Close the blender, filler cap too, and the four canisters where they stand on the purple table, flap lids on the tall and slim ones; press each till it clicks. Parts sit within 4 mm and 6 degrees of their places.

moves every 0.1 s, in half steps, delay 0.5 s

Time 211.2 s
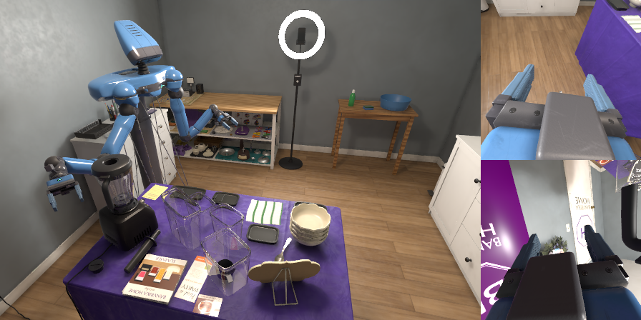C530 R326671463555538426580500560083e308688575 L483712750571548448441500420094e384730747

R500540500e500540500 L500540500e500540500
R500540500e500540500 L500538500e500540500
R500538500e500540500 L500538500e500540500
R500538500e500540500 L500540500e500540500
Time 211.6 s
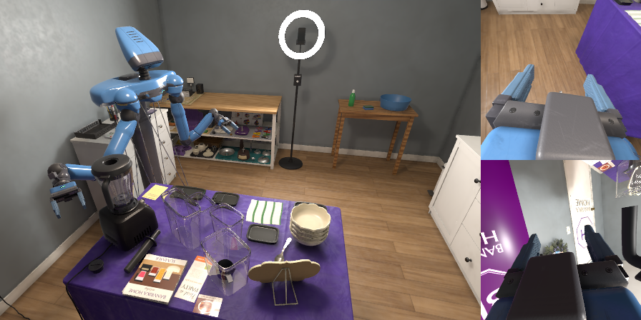C530 R326681462555538426580500560083e309696575 L483722750571548448441500420094e385738747

R498538501e500540500 L500540500e500540500
R498536501e500538500 L498536501e501540502
R500530500e499536498 L498530501e505540504
R500522500e500530496 L500522500e508534505
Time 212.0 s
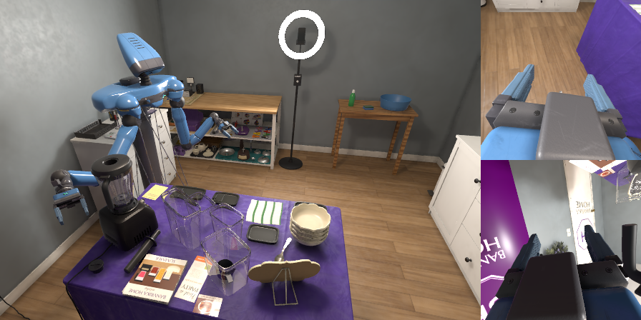C530 R326689462555538426580500560083e309705575 L483729750571548448441500420094e385747747

R500516500e499520498 L500514500e504522502
R500508500 L501508502e500508500
hold
hold
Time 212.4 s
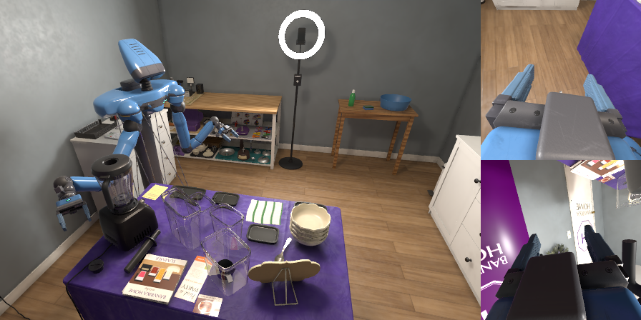C530 R325697462555538426580500560083e308714574 L483738750571548448441500420094e385756747

hold
R504532469
R506564439
R507582436
